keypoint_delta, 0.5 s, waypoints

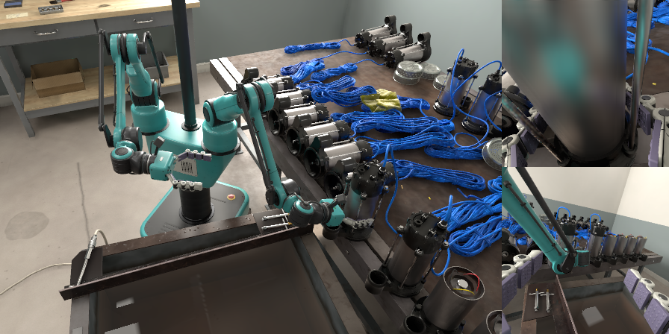R -115 735 816, 99 5 -12, -12 0 -99, 116. L 402 947 861, 88 31 35, 37 0 -93, 94. Camera 1031, 1 66 75, 100 -2 0

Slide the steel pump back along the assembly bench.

R500500500 L524497471494500507509500481
